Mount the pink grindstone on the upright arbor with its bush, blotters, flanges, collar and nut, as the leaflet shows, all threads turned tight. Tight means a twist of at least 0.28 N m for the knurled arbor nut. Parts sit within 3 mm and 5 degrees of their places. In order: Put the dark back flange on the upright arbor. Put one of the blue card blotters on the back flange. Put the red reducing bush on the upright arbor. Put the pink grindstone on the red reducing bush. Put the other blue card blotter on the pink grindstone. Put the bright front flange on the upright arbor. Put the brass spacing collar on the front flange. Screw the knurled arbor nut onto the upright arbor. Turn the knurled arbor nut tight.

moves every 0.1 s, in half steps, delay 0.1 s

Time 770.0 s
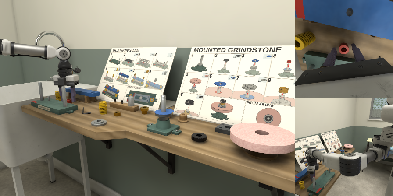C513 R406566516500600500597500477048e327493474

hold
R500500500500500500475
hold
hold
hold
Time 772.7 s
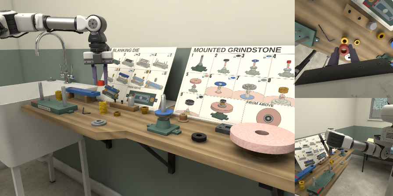C513 R456537474500600500600500505029e369473482

R587484426499486498500
R587486426499486498500
R589490426500486500500
R588494424499486498500
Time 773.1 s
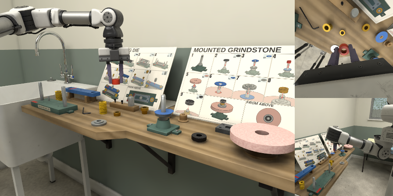C513 R476534457500600500599501516029e388470480

R588496424499486498500
R587498426499486498500
R587498426500488500500
R589498426499488498500
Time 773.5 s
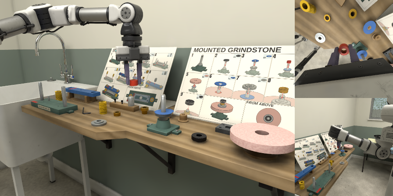C513 R491533444499600500597501525029e408470473

R586500425499486498500
R582502431499486498500
R561510447502490499500
R538516469
